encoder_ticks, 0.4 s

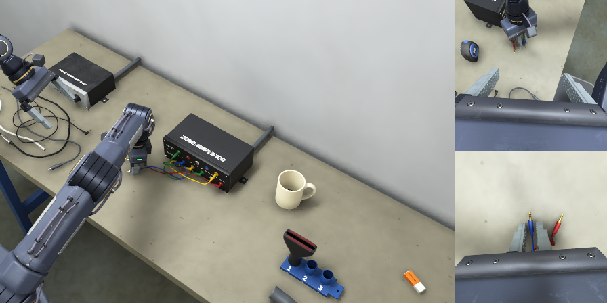R joints -5 58 13 59 -25 75 -120, 592 -92 13, -11 9 -99, 61 79 0, 16. L joints 4 19 21 86 7 61 -64, 503 78 236, 17 -59 -79, -96 -28 0, 110. Torso joints 459. Camera -52 -854 1233, 55 36 -76, 58 -81 3
1987,2713,2191,2715,1769,2904,686,16,2097,2268,2283,3030,2132,2747,1323,110,459

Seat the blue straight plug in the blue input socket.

1987,2714,2191,2715,1769,2904,686,0,2097,2268,2283,3030,2132,2748,1323,110,459
